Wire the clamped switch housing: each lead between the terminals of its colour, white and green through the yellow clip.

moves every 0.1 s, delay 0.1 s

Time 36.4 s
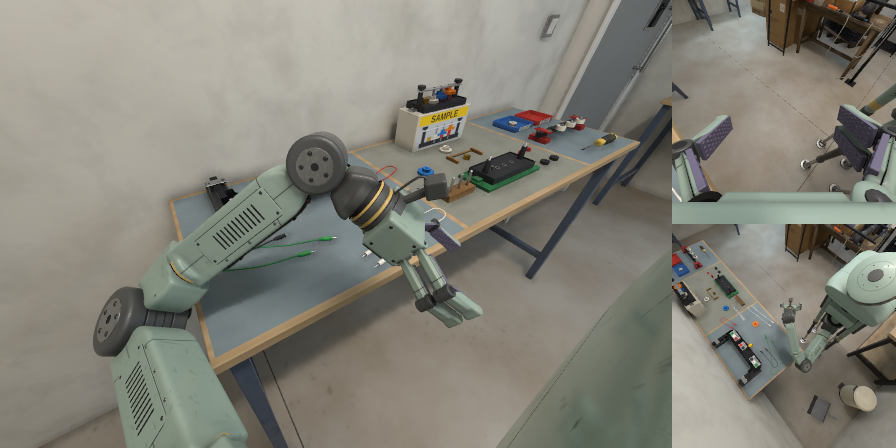C539 R540574311577558475474493404120e425595307 E465539

hold
E510500
E536498
E569497
E599495
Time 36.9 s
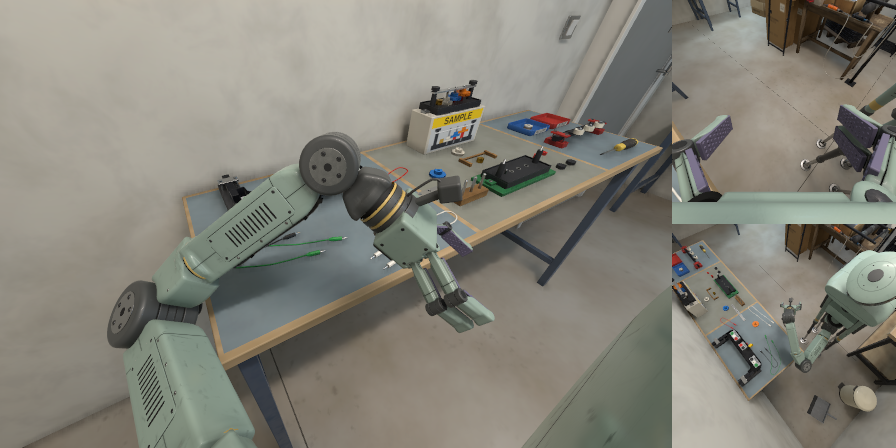C539 R546574307575558469467493406120e431595312 E469539

E612495
E604495
E576497
hold
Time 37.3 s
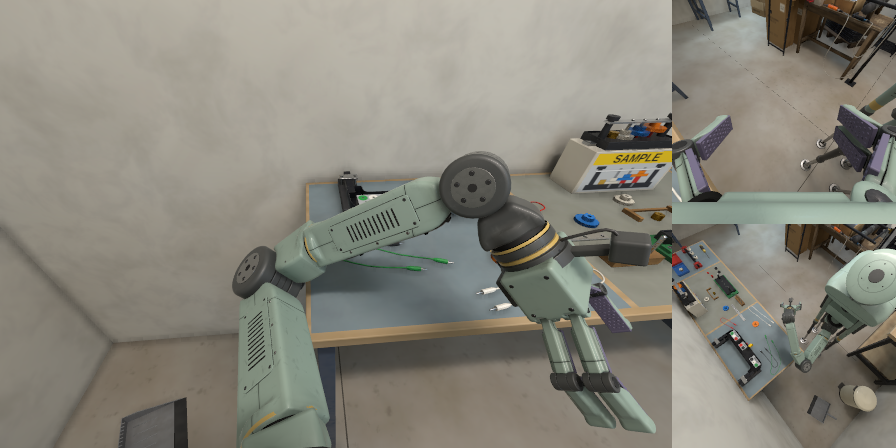C538 R575575279555558440430493429120e473596333 E494538

hold
hold
hold
hold
hold
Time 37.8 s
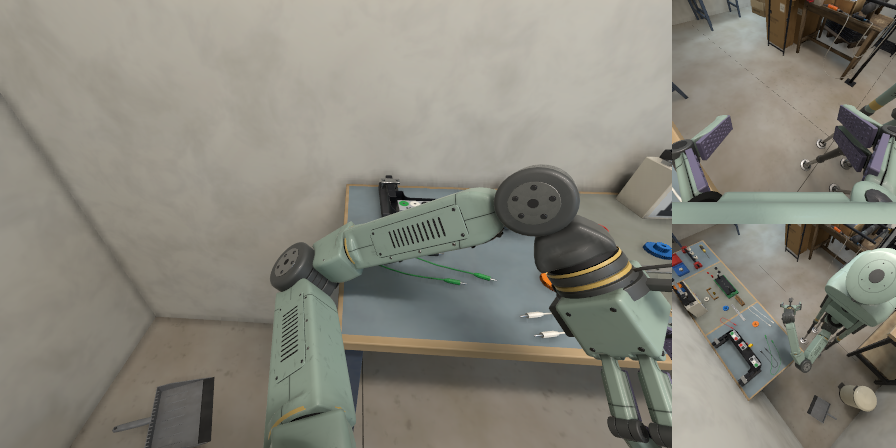C538 R580575271548558435423493437120e484596335 E500538

hold
R502486502504496499460
R503470505509491498460
R504456506509488496460
R505447508505485493460
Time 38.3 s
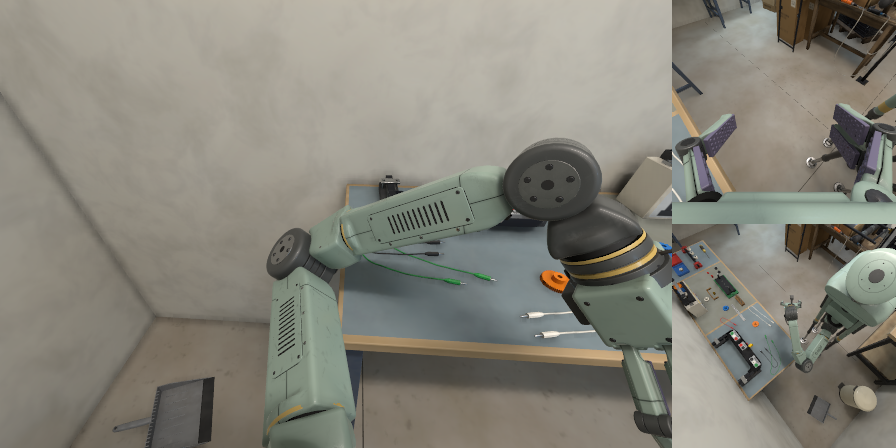C538 R580567272554562444428499430109e483588335 E500538

R505438509499484490460
R504432508494484487460
R502425509488485483460
R499421511483487481462e490491496
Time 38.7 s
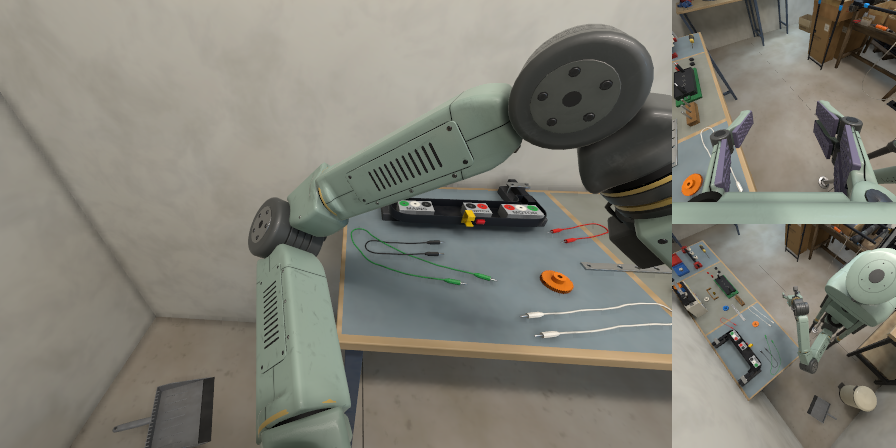C538 R582540275575551457447506415073e478570334 E500538

R494419512479490479500e493500498
R491416512477493477500
R487416512476496476500
R482414514474499475500
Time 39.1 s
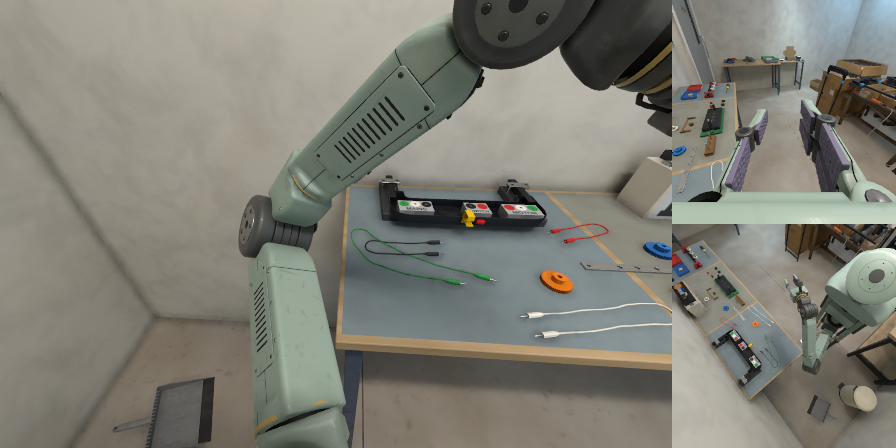C538 R580505280590513458459494409040e475567333 E500538

R477417514475502474500
R473418514475505473500e510508504
R469421513475509473500
R465425514476512473500
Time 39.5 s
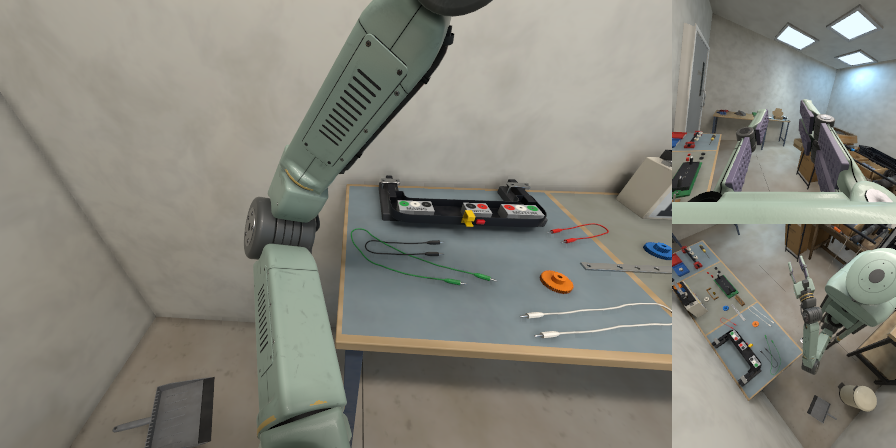C538 R568466285582460458447477418040e478568334 E500538

R460430515477514472500
R456436517477516471500
R453443518478518471500
R451450520479521471500
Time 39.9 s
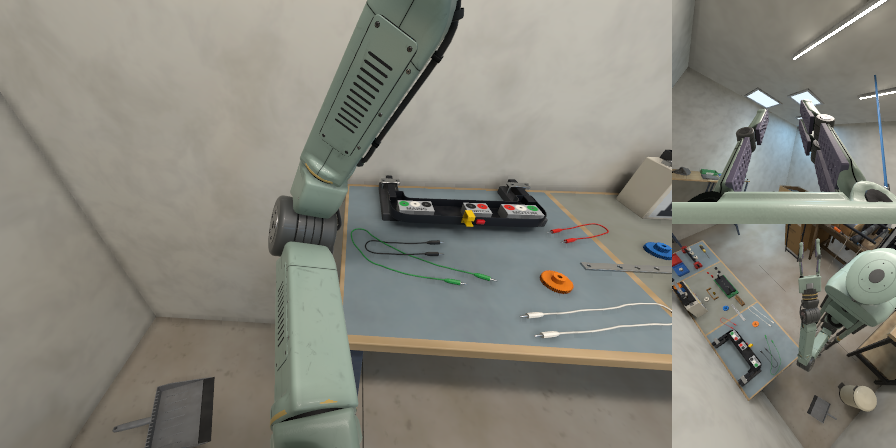C538 R553441291554425462425478437040e484569335 E500538

R449459522479523470500
R448468524479524470500e548502500
R446478527479525471500e552500496
R444488529479527470500e559500492
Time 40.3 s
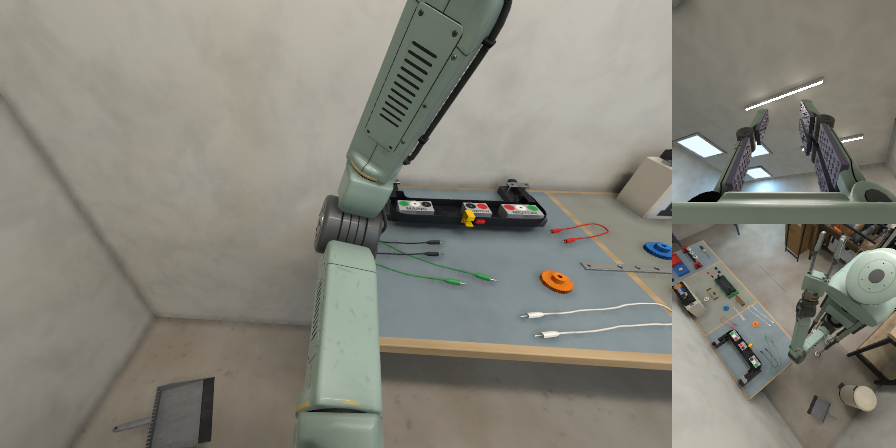C538 R531425299507403477405500470040e502569336 E500538

R447501533479529471500e562502488
R448511534481529471500e560501484
R448522536483528471500e557502481
R449533538484528470500e553499478
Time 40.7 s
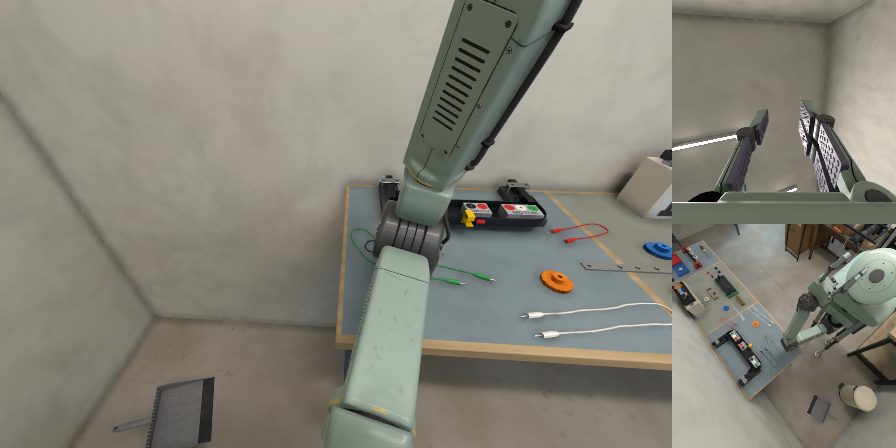C538 R508425312464407511407536504040e525569332 E500538

R451543540485528469500
R453551540486526469500
R455558540488524468500
R456564539489523466500
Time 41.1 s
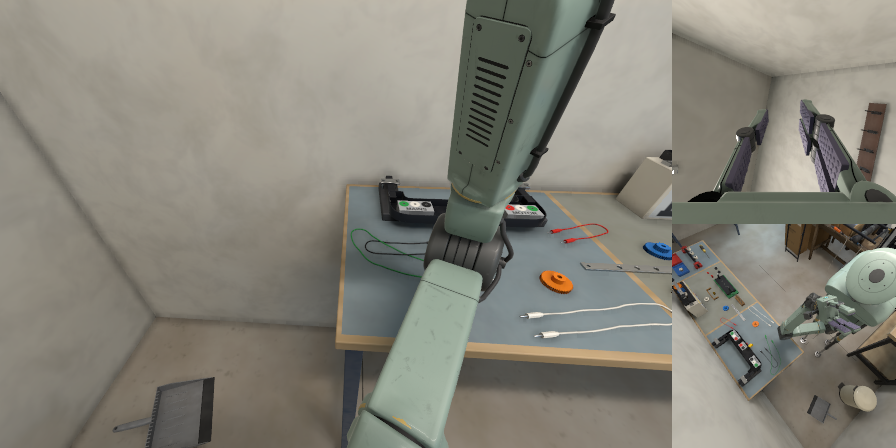C538 R484447330439438549442578526040e547569321 E500538

R459569538490520465500
R461573536490518465500
R464576535490515465500
R466579533491513464500
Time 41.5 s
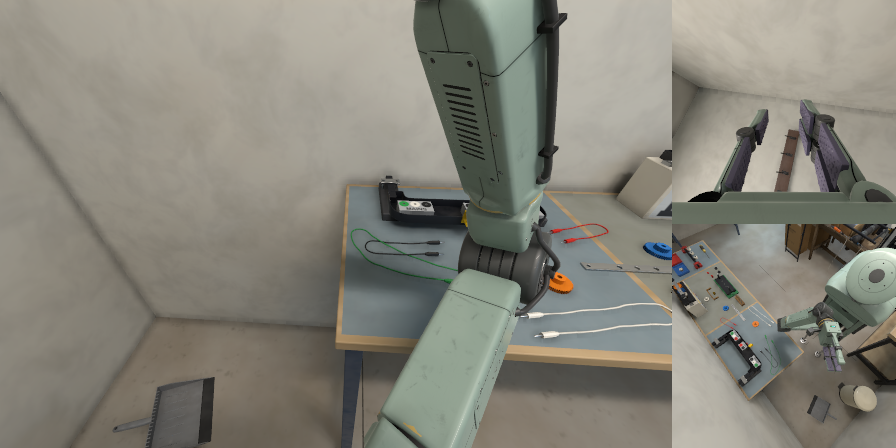C538 R469472344434473570487596524040e554567315 E500538

R468582531491510463500
R472581528491508464500e501481493
R474581525491506463500e498479495
R477580522491504464500e491479500
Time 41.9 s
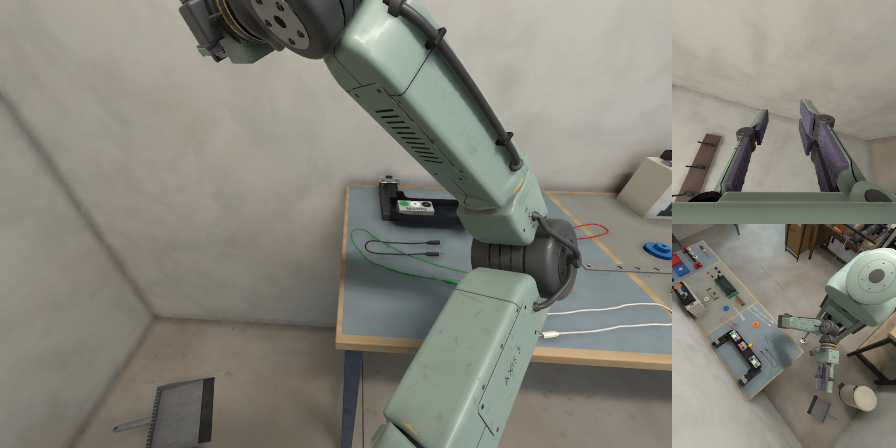C538 R456507357442516580541591511040e556561312 E500538

R480577519492502465500e487480503
R482577517492501465500e484479505
R486572514493500466500e480478506
R488566511493499468500e477479508
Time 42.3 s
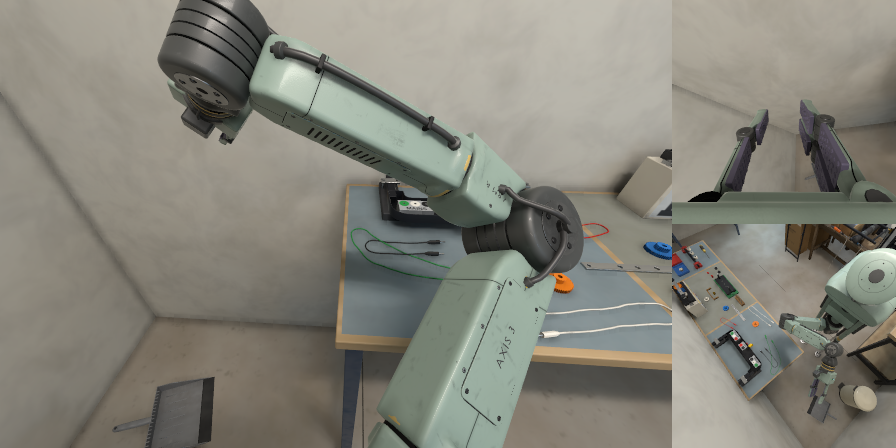C538 R448539365462550578580560500040e552553313 E500538

R491559509495499469500e472488514
R494550506497499470500e468495518
R496540503499499472500
R498529501500499475500
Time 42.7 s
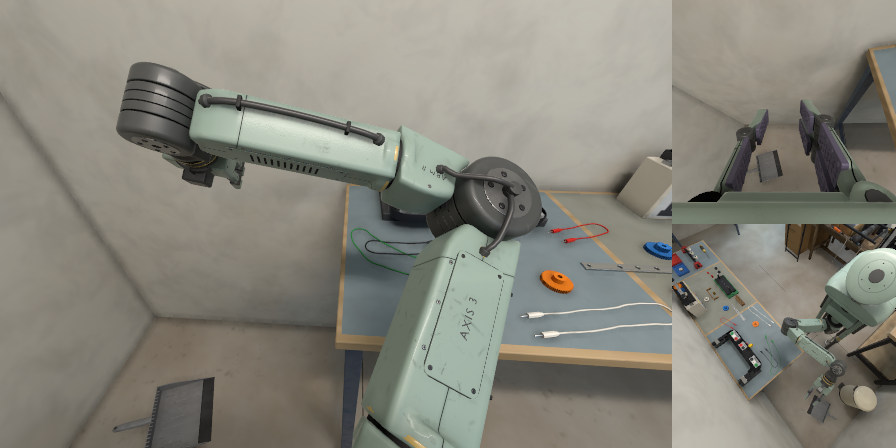C538 R445563368488566574598519499040e541547318 E500538

R499515500501500485500
R500505500500500494500
hold
hold
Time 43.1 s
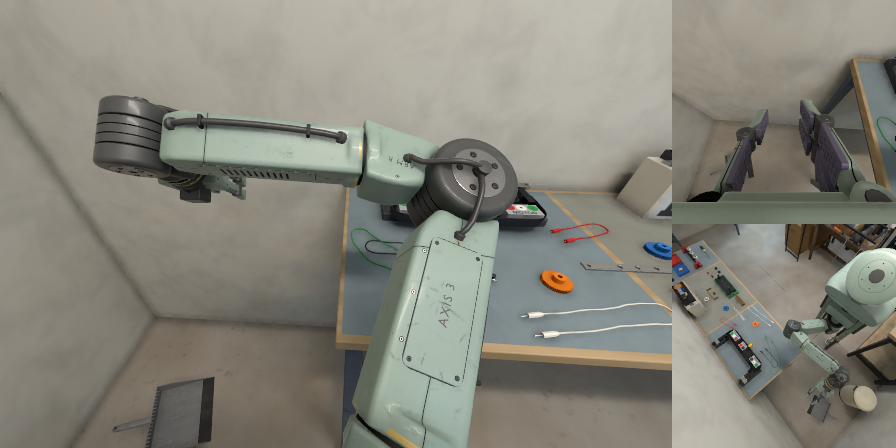C538 R444569369500567574600500500040e533543320 E500538

hold
B500498500
B500495500
B499491499
B499488499
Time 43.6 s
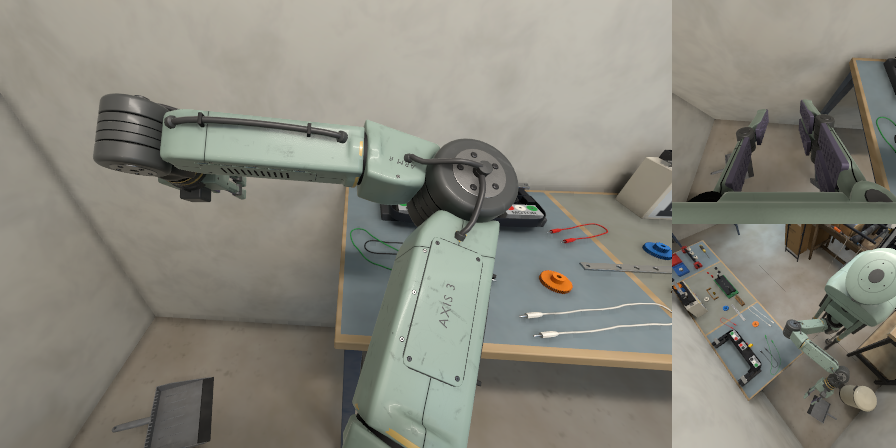C538 R444569369500567574600500500040e534543320 E500538

R500500499 B499484499
B499480499
B498477499
B498474498
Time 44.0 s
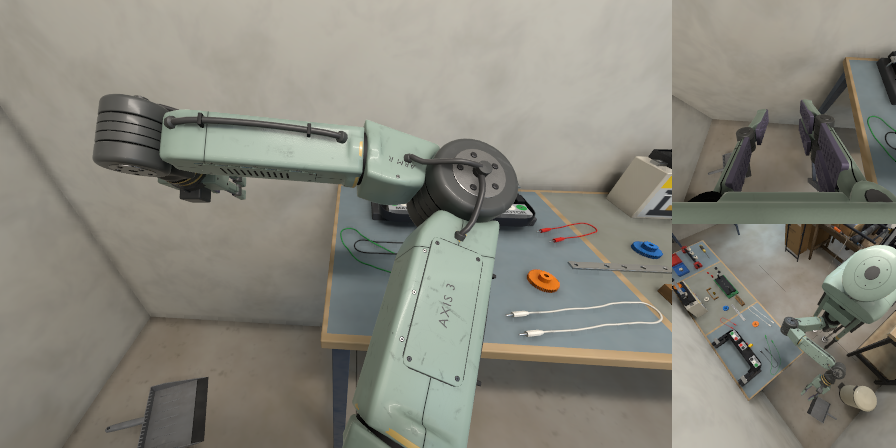C538 R444569368500567574600500500040e534543320 E500538

B498471498
B498468498
B498466498
R500500500 B498463498
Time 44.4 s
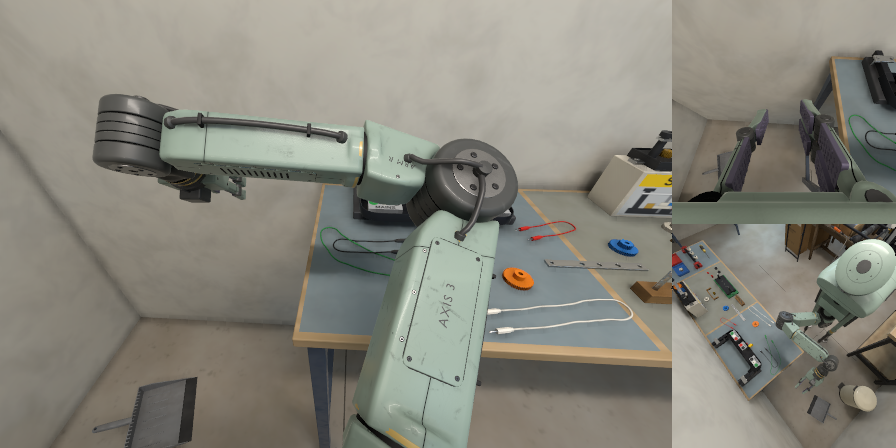C538 R444569368500567574600500500040e533543320 E500538

B497460498
B497458497
B497458497
B497456497
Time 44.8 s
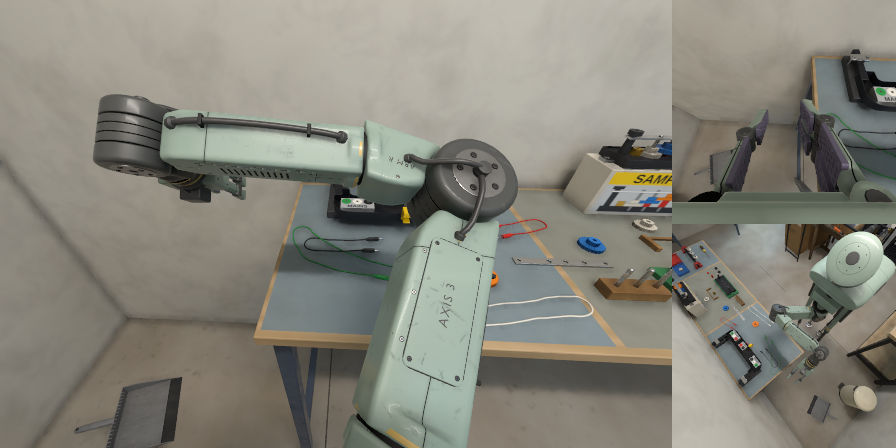C538 R444569368500567574600500500040e533543320 E500538

B497456497
B497455497
B497454497
B497453497
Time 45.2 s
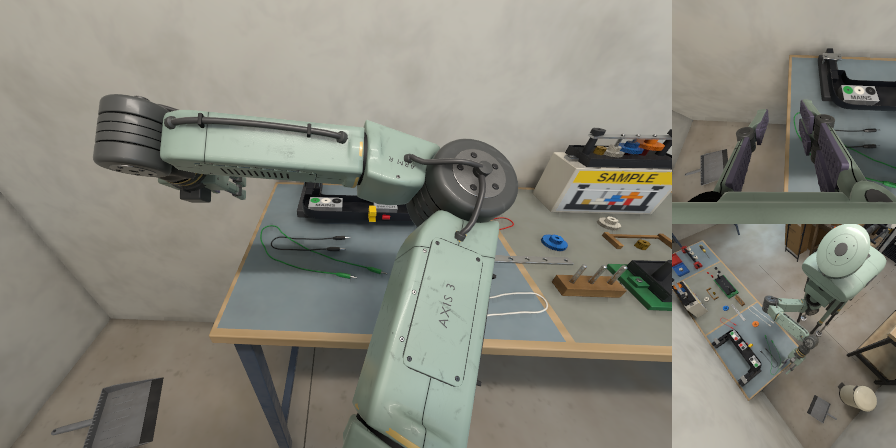C538 R444569368500567574600500500040e534543320 E500538

B497454497
B497455497
B497455497
B497456498
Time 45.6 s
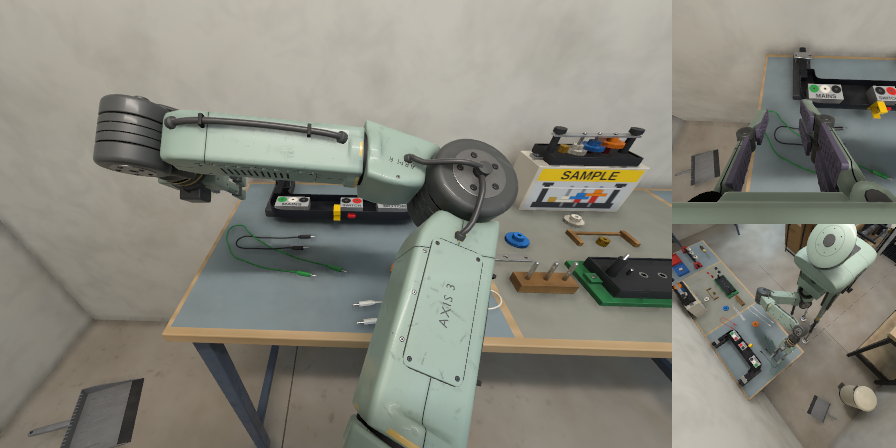C538 R444569368500567574600500500040e534543320 E500538

B497458498
B497459497
B498461497
B498463498
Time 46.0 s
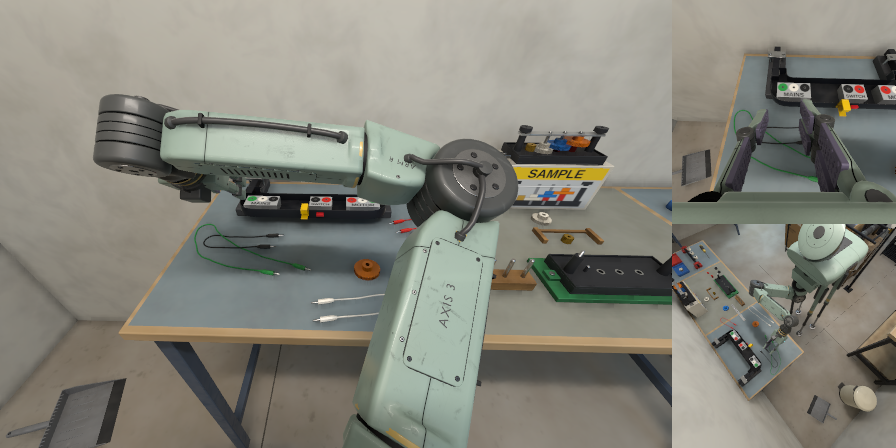C538 R444569368500567574600500500040e534543320 E500538

B498466498
B498469498
B498472498
B498474498
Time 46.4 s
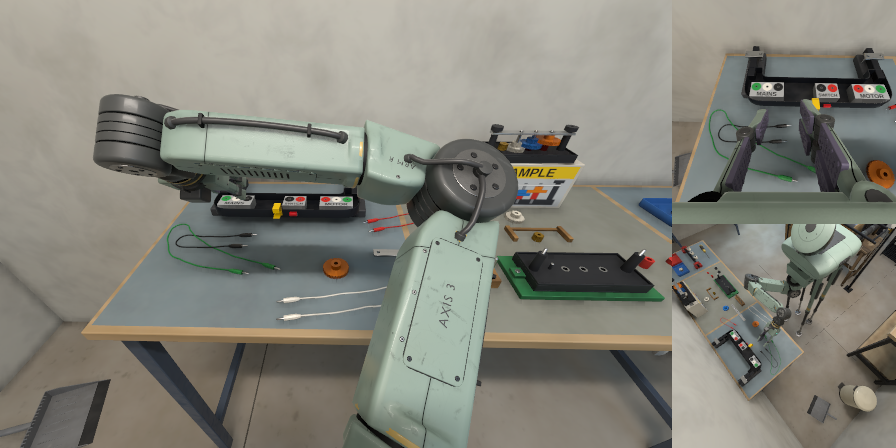C538 R444569368500567574600500500040e533543320 E500538

B498477499
B499480499
B499484499
B499487499
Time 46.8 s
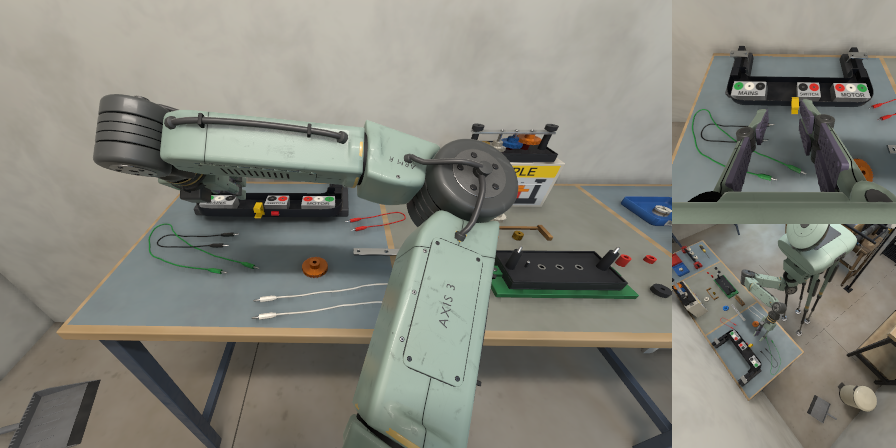C538 R444569368500567574600500500040e534543320 E500538

B499491499
hold
hold
hold
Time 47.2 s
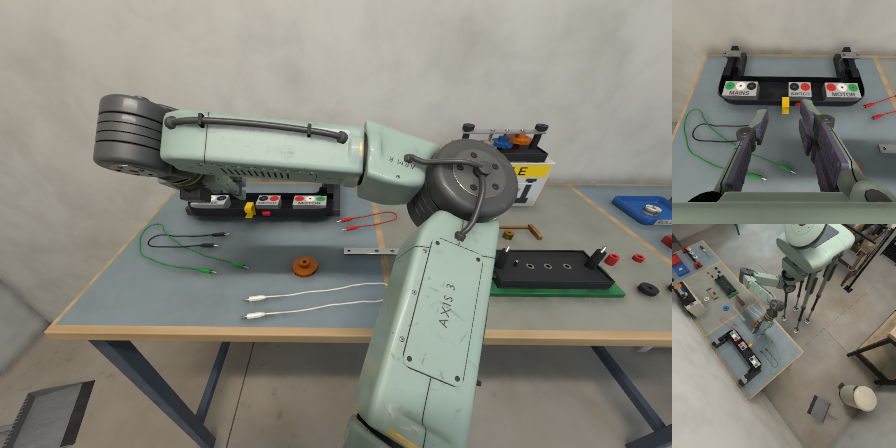C538 R444569368500567574600500500040e533543320 E500538

hold
hold
R499500500499504504500
R497500500497509509500
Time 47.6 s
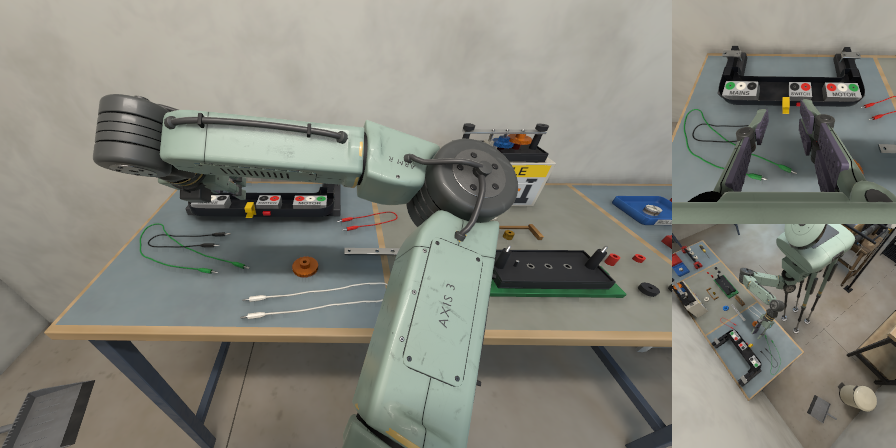C538 R444569368500567574600500500040e533543320 E500538

R494500501495517516500
R491501501493523521500
R490501501492530526500
R489501501491536530500e481508511
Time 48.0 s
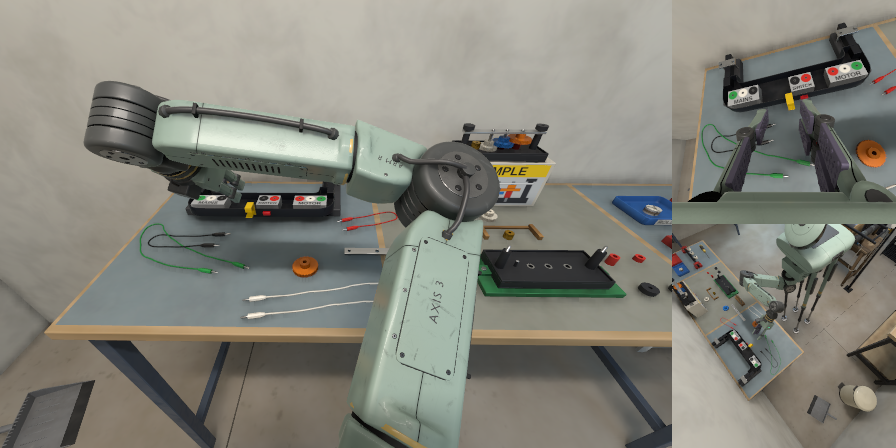C538 R442569369501572569595520477040e529545323 E500538

R488502500491539530500e480507510
R488502500491540529500e480507509
R489504501491542528500e481507508
R490506501491542526500e486497502
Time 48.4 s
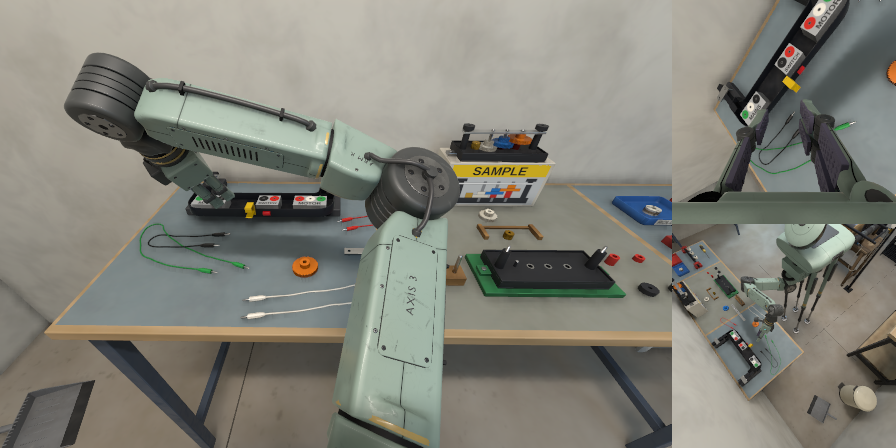C538 R437570369503582558552548429040e521548327 E500538

R490507500491544525500e487494501
R491507500491546523500e485499503
R491508501491546521500e483506506
R491509501492546519500e484508506
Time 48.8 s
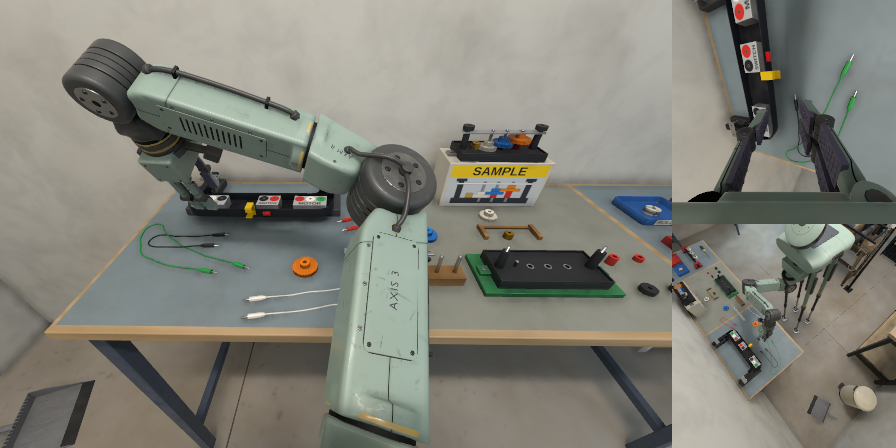C538 R433572369504590543481543412040e514548329 E500538

R491508500492548517500e485499502
R490508500492548515500e487491498
R490507501493549514500e486494499
R491508500493549512500e484501502
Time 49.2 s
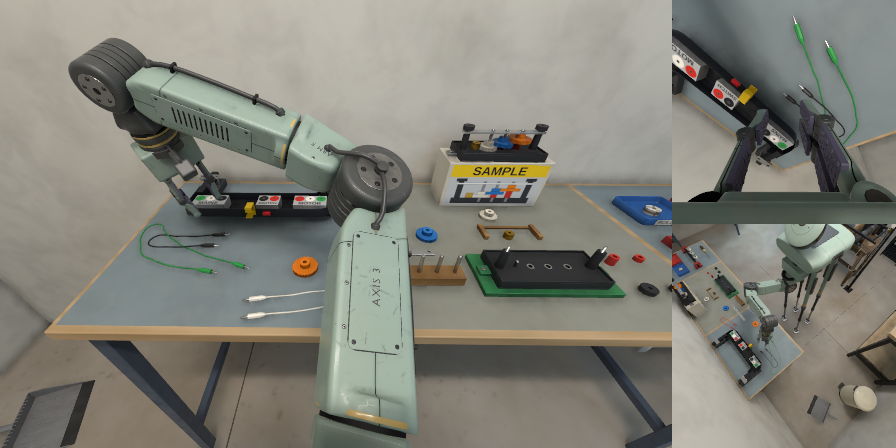C538 R429576369506596529421522443040e508548330 E500538

R492508500492549510500e483504503
R491508500492550508500e484504502
R491509500493550506500e483504502
R492510500494551504500e485504502
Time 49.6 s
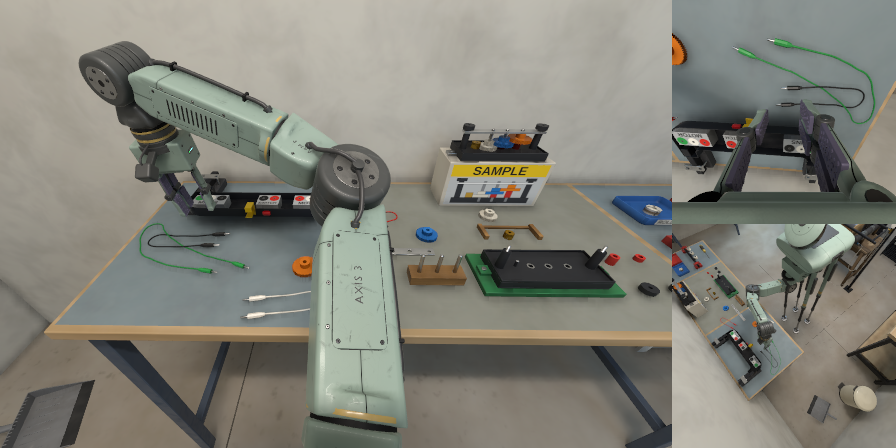C538 R425579370506599513401505509040e501549331 E500538

R494511500496550503500e489504502
R494510500498550502500e493503501
R494511501500551501500e495503500
R494512501501550501500e497502500
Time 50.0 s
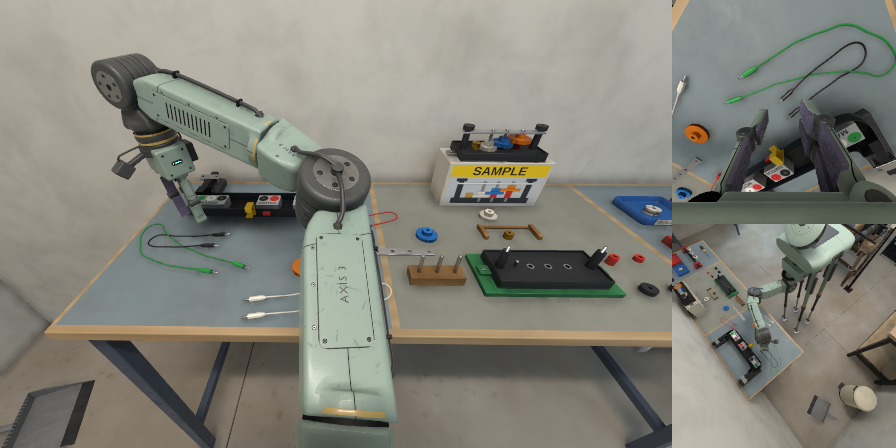C538 R422584370507600501432504573040e496550331 E500538

R494513501502543501500e498502501
R494511501502534500500e498501500
R495510500502524500500
R496508500501514500500
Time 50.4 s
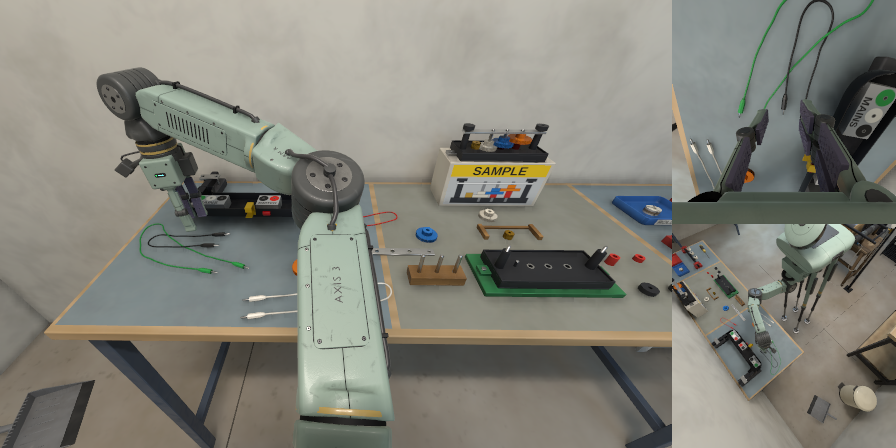C538 R420589370506600499487501599040e494551331 E500538

R498504501501506500500
hold
R500500500
hold
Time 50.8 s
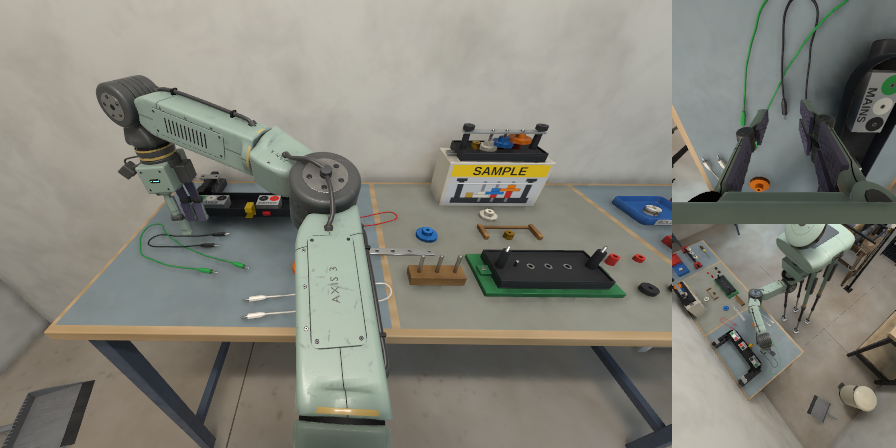C538 R419591370506600500501500600040e494552332 E500538

R500501500500500500485
R496502499500499500500
R492505499500497500479
R488510498500496500500
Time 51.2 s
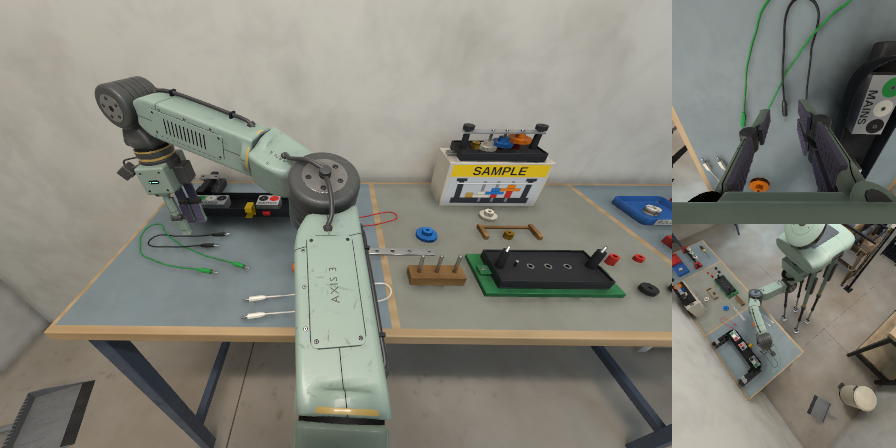C538 R418591370506600500499500600031e493552332 E500538

R488515498500496501500
R489520498500496501500
R493522499500497500500
R496520499
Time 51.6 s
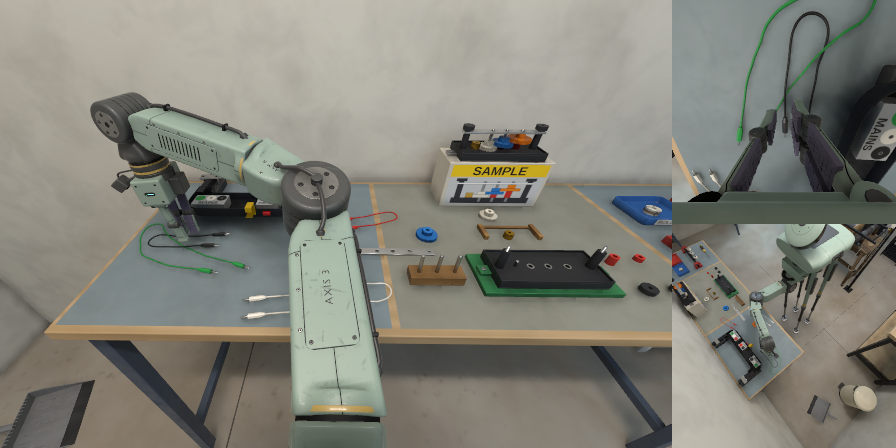C538 R413598369506600500494500600019e490555333 E500538

R499518500
R501513500
R503509500
R504504500e506499500
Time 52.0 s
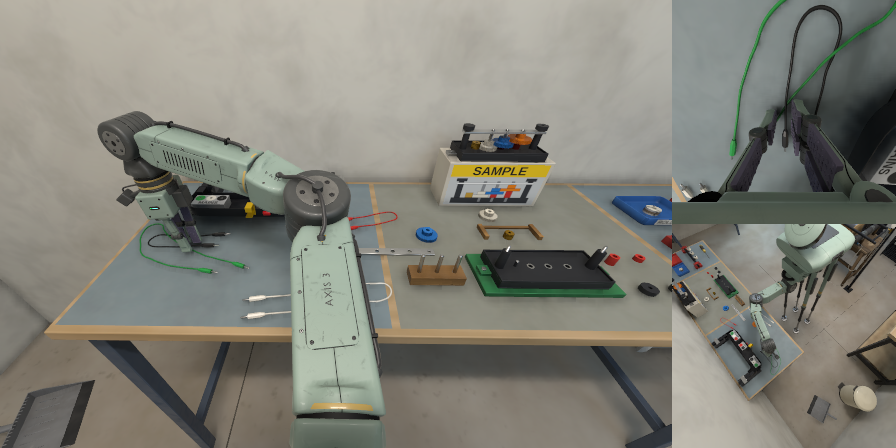C538 R413605369506600500493500600019e491559334 E500538

R506502501e506498500
R509501502e509499500
R511501502e511500500
R512501502
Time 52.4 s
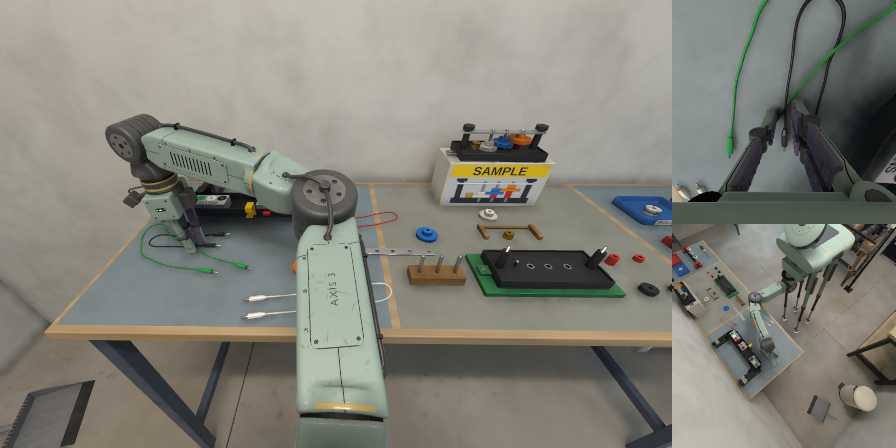C538 R416606370506600501493500600019e493559334 E500538

R510502501
R507502501
R505502501500500500491
R503503501500500500491
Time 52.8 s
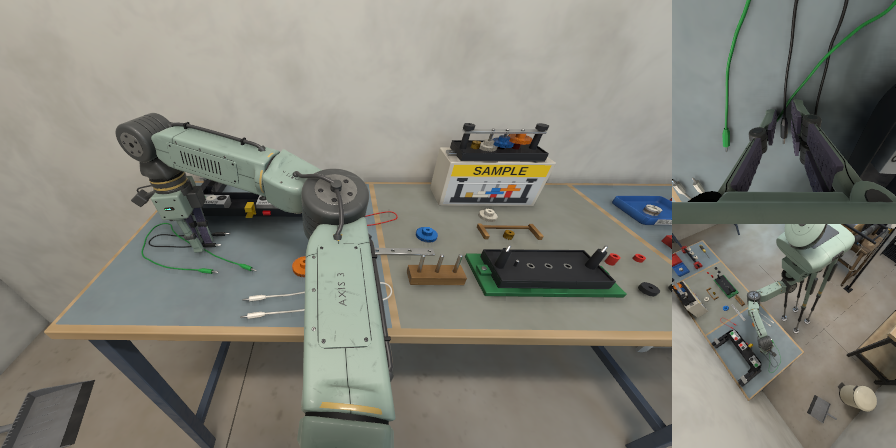C538 R419605370506600500493500600019e497559334 E500538

R502502501500500500491
R501502501500500500492
R500502501500500500495
R500502501500500500495
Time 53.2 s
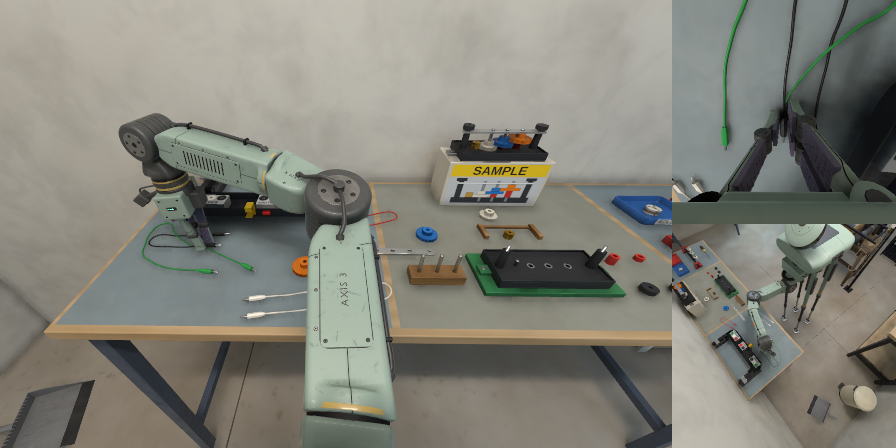C538 R420606370505600500493500600009e498559334 E500538

R500502501500500500495
hold
hold
hold
R499497501
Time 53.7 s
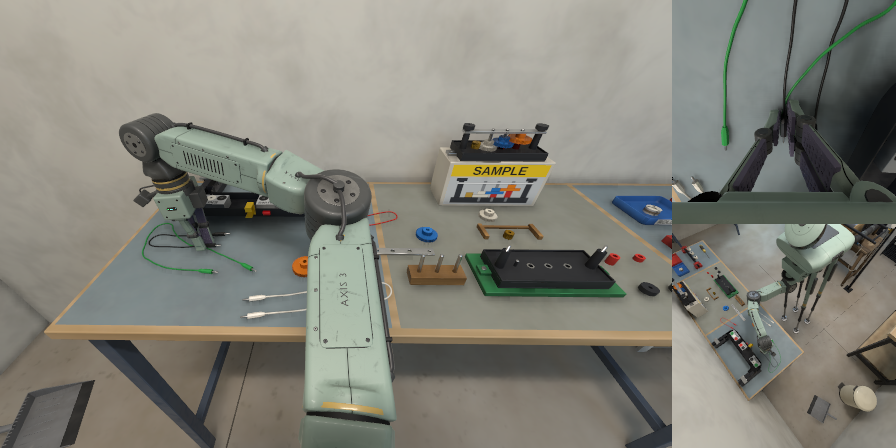C538 R420606370505600500493500600009e498559334 E500538

R499491501501499500500
R499482500502494500500
R499477500504488500500
R499474500507479500500e505483495
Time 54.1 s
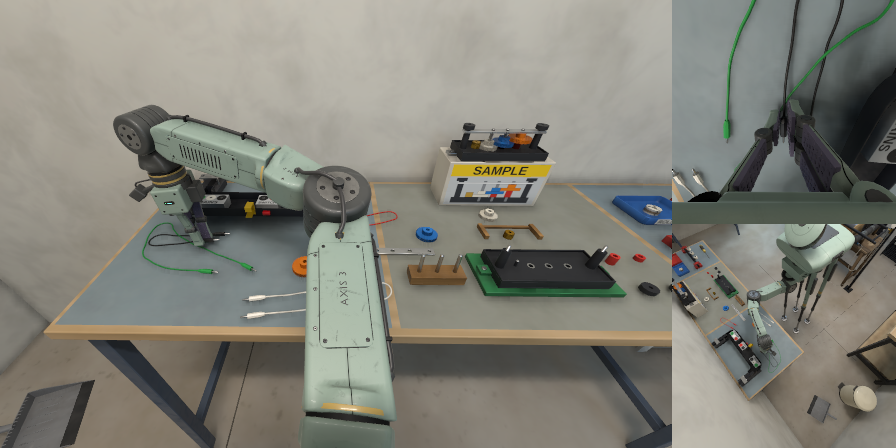C538 R420601370505600502487498599009e498558334 E500538

R499474501510472499500
R500476501512467498500
R500478502513465497500
R500479502514464495500e514486494
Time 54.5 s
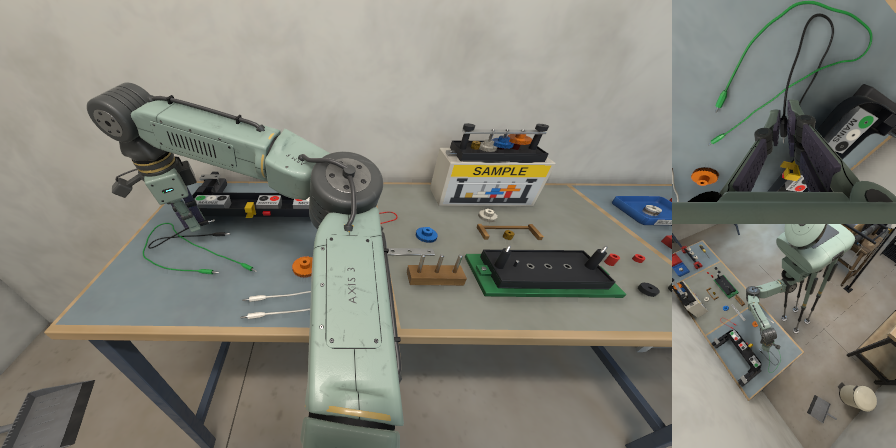C538 R419590371502598522443483580009e502551331 E500538

R500479501515464493500e514485493
R499479501515464491500e513486493
R499479502515465489500e512491495
R500479501516465487500e510500499
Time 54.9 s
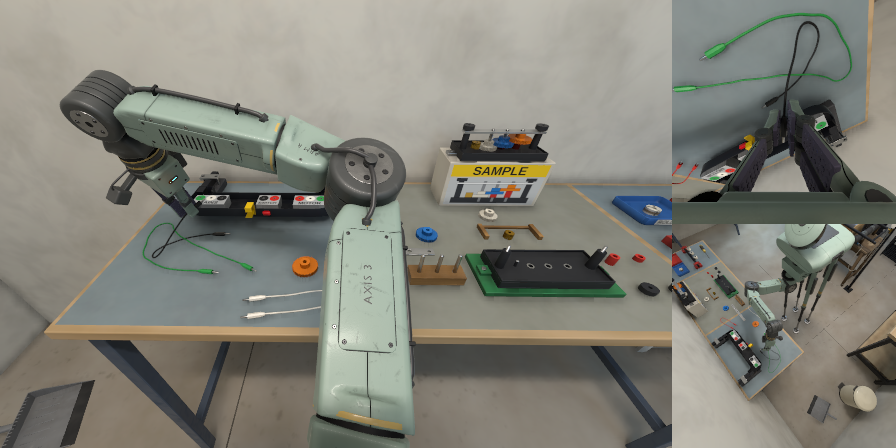C538 R419582371498592540412479542009e506546329 E500538

R500480501517467485500
R500480501517468483500e508498498
R500478501517469482500e508500499
R500479501517471481500e508502500
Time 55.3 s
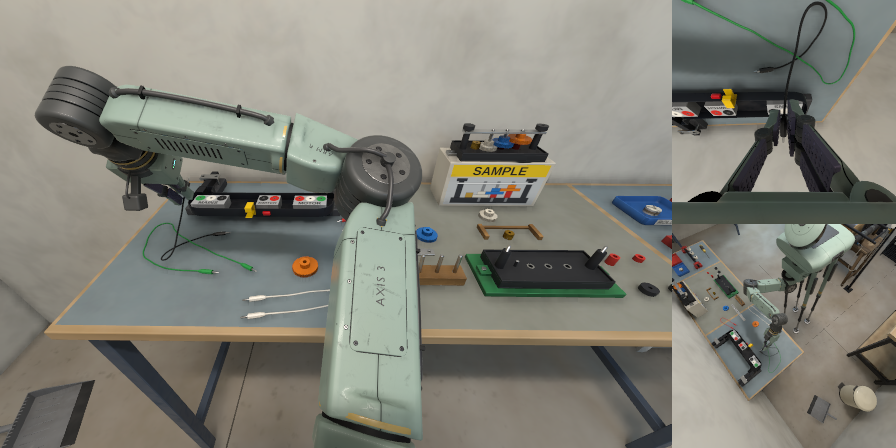C538 R419573371493580559400497492009e510545328 E500538

R501479501518472479500e507503500
R501479500519473477500
R501479499519475476500e508498497
R501479499519476475500e507501499
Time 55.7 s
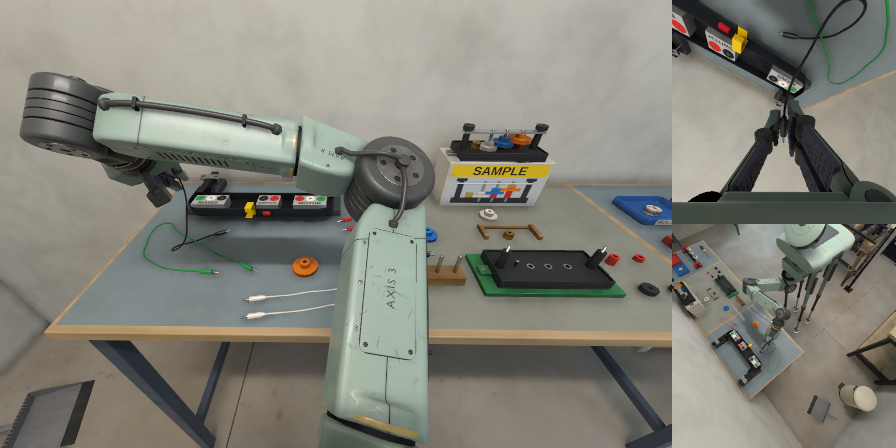C538 R419563372488565575416535457009e514545327 E500538

R501480500519478474500e507502500
R501479500520480472500e506502500
R501479499521481471500e506500498
R501479499520483470500e506499498
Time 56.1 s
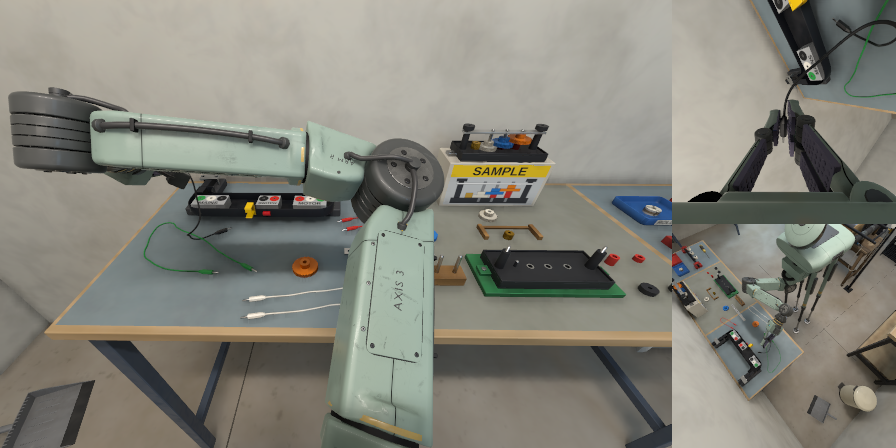C538 R420555371485547587453574452009e517545327 E500538

R502478499518484468500e506498498
R502478499515485467500e504501500
R502478498513485465500e503499499
R503478497510486464500e501498499
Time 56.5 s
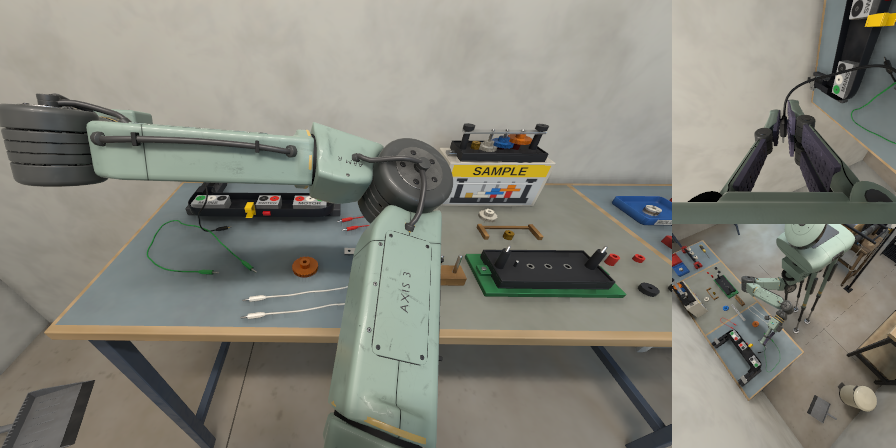C538 R421546371482533593503594467009e519545326 E500538

R504479496509487463500e502493496
R507482493508488463500e504494496
R511484489508489466500e508492493
R514488486506491472500e509498496
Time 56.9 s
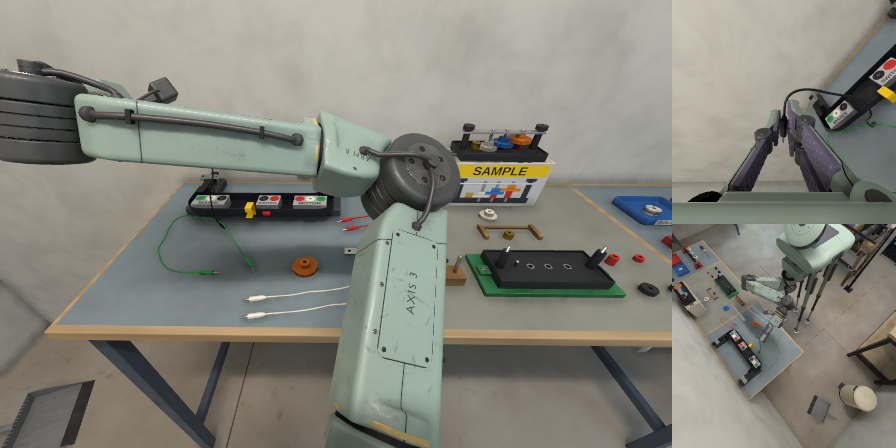C538 R423537368481531593556581484009e520543325 E500538

R515491486504493479500e510501498
R514496487502496487500
R511498489501498494500
R505500494
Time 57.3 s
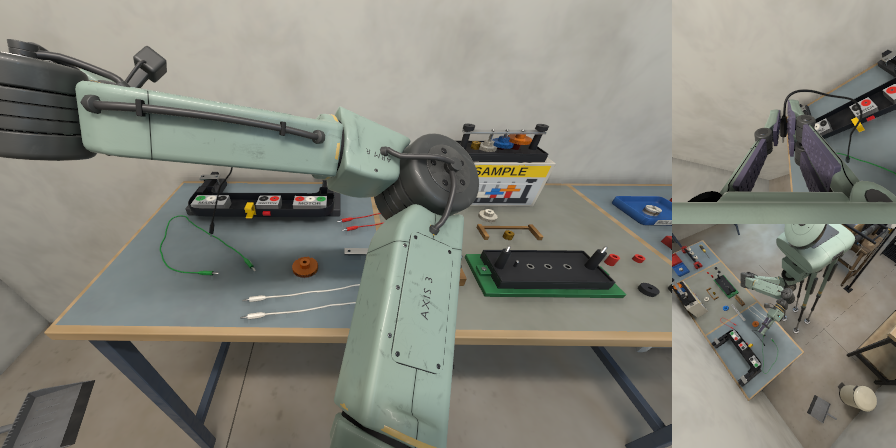C538 R429534362481531593576564494009e524543323 E500538

R502500499
hold
R500500500
hold
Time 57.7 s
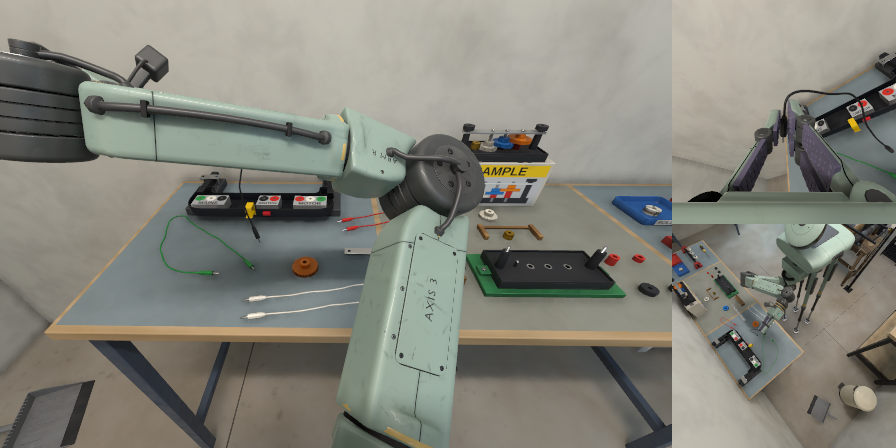C538 R430534362481531593577564494009e526542323 E500538

hold
hold
hold
hold
